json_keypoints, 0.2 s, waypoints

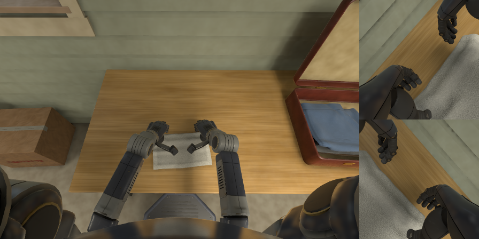R 415 -89 857, 6 -1 -100, 94 33 6, 58, tips 15 10 124, 21 83 125, 4 83 125, -13 84 121, -28 86 109. L 406 84 858, 7 1 -100, -96 28 -6, 58, tips 15 -10 124, 21 -83 125, 4 -83 125, -13 -84 122, -28 -86 109. Base. Head 1 60. Camera 98 1 1560, 50 1 -87, 2 -100 0
{"right": {"points": [407.5, -88.6, 976.7, 378.0, -102.0, 854.7, 451.6, -76.6, 859.1], "thumb": [14.9, 10.4, 124.3], "index": [21.0, 83.2, 125.1], "middle": [3.9, 83.4, 125.1], "ring": [-12.6, 83.8, 121.5], "little": [-27.8, 86.4, 109.2]}, "left": {"points": [397.6, 83.2, 977.3, 368.5, 94.9, 855.2, 442.8, 73.1, 860.0], "thumb": [15.0, -10.4, 124.3], "index": [20.7, -83.1, 125.4], "middle": [3.9, -83.0, 125.5], "ring": [-12.8, -83.5, 121.9], "little": [-27.7, -85.8, 109.4]}, "base": [0.0, 0.0, 0.000], "head": [0.018, 1.048]}

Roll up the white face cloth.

{"right": {"points": [412.2, -88.2, 985.0, 376.8, -103.6, 862.8, 461.5, -74.2, 867.6], "thumb": [14.9, 4.4, 124.3], "index": [21.1, 89.3, 125.1], "middle": [3.9, 89.5, 125.1], "ring": [-12.6, 89.9, 121.5], "little": [-26.6, 88.7, 109.2]}, "left": {"points": [402.6, 83.5, 986.1, 367.4, 96.9, 863.6, 453.2, 71.8, 869.0], "thumb": [14.9, -4.4, 124.3], "index": [20.8, -89.0, 125.3], "middle": [3.8, -89.1, 125.5], "ring": [-12.8, -89.4, 122.0], "little": [-27.4, -89.1, 109.4]}, "base": [-0.1, 0.4, 0.000], "head": [0.020, 1.046]}
